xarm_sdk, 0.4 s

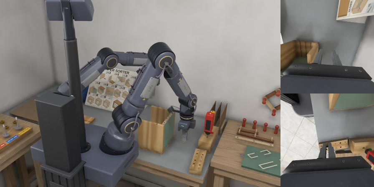R 271 -422 159, 0 0 -100, 100 0 0, 6. L 549 -115 218, -1 1 -100, 100 1 -1, 30. Base. Camera -960 -765 1019, 81 39 -43, 43 -90 0
right.set_servo_cartesian([270.5, -422.3, 159.3, -180.0, 0.2, 90.2])
right.set_gripper_position(48)
left.set_servo_cartesian([548.8, -115.1, 217.7, -179.6, -0.7, 90.5])
left.set_gripper_position(230)
base.move(0.0, 0.0, 0.0)

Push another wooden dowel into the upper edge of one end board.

right.set_servo_cartesian([288.8, -331.1, 224.7, -179.8, -0.1, 90.1])
right.set_gripper_position(3)
left.set_servo_cartesian([555.0, -106.1, 209.7, -179.7, -0.9, 90.5])
